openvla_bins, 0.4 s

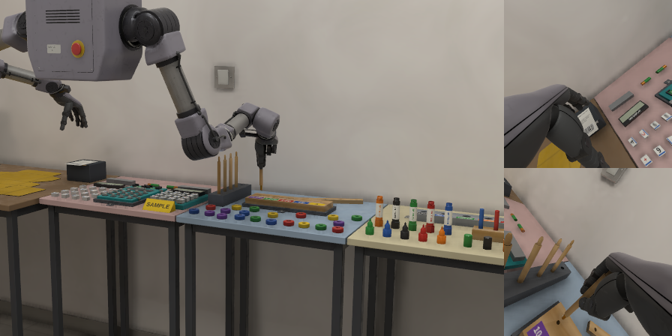R 31 -14 2349, -2 92 40, 0 -40 92, 4, tips 15 35 124, 21 55 125, 5 54 125, -12 43 56, -28 39 51. L -686 -161 2572, -1 99 17, -47 14 -87, 96, tips 15 12 123, 26 -105 124, 5 -106 125, -16 -106 122, -40 -102 103. Base. Camera 526, 1 -99 -17

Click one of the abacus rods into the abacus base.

129 130 124 128 128 128 0 128 128 128 128 128 128 128 128 128 128 128 128 128 128 128 128 128 128 128 128 128 255 128 128 128 128 128 128 128 128 128 128 128 128 128 128 128 128 128 128
